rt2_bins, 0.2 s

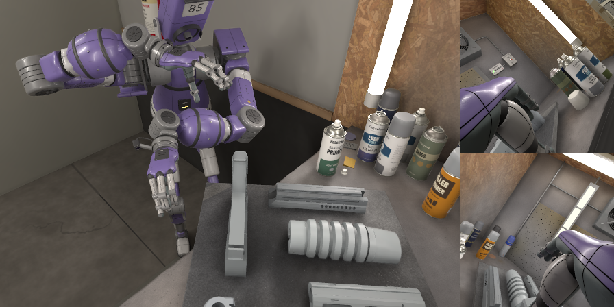R 473 29 334, 38 43 -82, 58 58 58, 96, tips 15 -12 123, 21 104 125, 4 106 125, -13 107 121. L 651 -129 143, 59 3 -80, -79 19 -58, 58, tips 16 -9 125, 18 -90 128, 4 -74 122, -12 -60 115. Camera 1178 -107 689, -76 20 -61, 26 97 -1

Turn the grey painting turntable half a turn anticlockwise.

0 128 128 128 128 128 128 0 128 128 128 128 128 128 128 128 128 128 128 128 128 128 128 128 128 128 0 128 131 127 129 125 127 128 124 127 129 118 128
